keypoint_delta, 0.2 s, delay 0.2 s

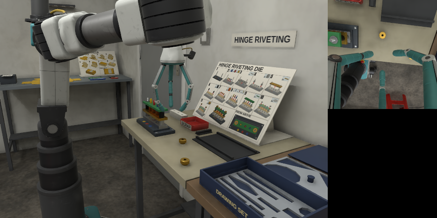R 27 209 781, 0 100 1, 5 1 -100, 55, tips 0 -31 200, 31 18 200, -31 18 199. Base. Camera 356, 0 27 96, 100 0 0

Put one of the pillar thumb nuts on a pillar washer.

R531515392500500483499499512t500508499i491495499m509495499 B500500500
